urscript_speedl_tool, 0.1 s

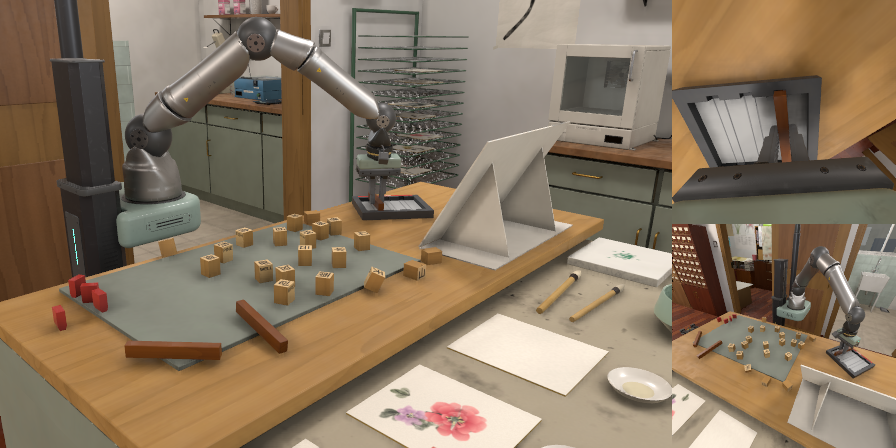R 116 427 1567, -1 99 12, -99 1 -14, 14. Base. Camera 468, 0 30 95, 100 -1 0

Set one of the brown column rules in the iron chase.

speedl(in_tool([0.009, 0.001, 0.022, 0.00, 0.00, 0.00]), a=5)
rq_move(255)
set_base([0.000, 0.000, 0.00])
